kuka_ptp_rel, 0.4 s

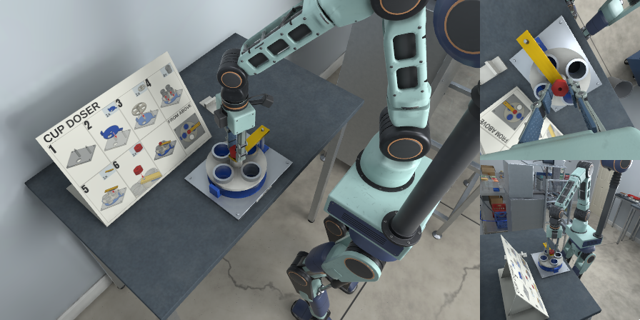R joints -27 14 2 120 -1 46 141, 374 192 127, 0 -1 -100, -93 36 0, 36. Torso joints 411. Base. Camera -51 682 959, 38 -45 -81, -77 -64 0

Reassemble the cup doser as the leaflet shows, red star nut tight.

PTP_REL {A1 -2.07, A2 0.21, A3 -1.97, A4 -0.27, A5 0.14, A6 0.39, A7 13.01}
GRIP(28.0)
